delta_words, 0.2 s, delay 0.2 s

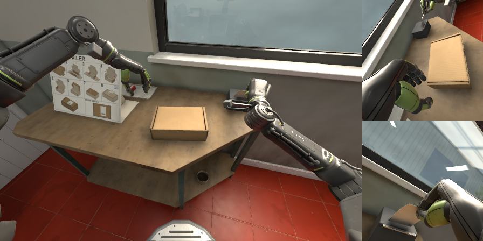R 303 303 513, 23 58 78, 26 -81 52, 0, tips 15 39 124, 21 49 125, 4 53 125, -12 52 121, -28 49 109. L -166 264 446, 2 100 -4, -89 0 -45, 38, tips 15 -20 125, 21 -73 125, 4 -73 125, -13 -74 122, -27 -76 109. Base. Head 0 44. Camera 461, 0 69 72, 100 0 0

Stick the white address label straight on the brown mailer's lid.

R left 3 up 31 near 11 tipaway 0t501508497i500497499m500498499l500500500 L right 0 open 1t500500500i500500500m500500500r500500500l500500500 B500500500
